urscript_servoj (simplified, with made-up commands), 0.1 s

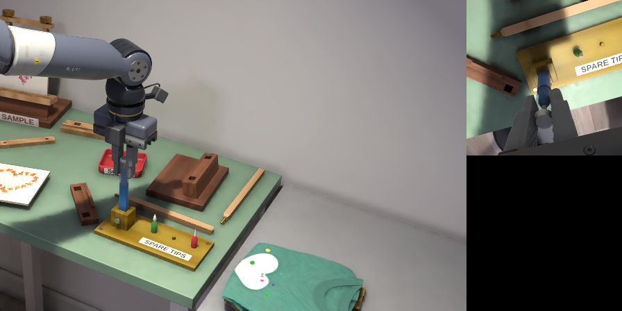R joints 24 56 50 0 74 154, 610 -247 144, 0 0 -100, 3 -100 0, 16. Torso joints 529. Camera -284 -845 850, 79 33 -52, 44 -89 11
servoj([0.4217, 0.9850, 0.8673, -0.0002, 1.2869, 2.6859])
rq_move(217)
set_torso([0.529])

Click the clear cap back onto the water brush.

servoj([0.4215, 0.9834, 0.8652, -0.0005, 1.2918, 2.6862])
rq_move(171)
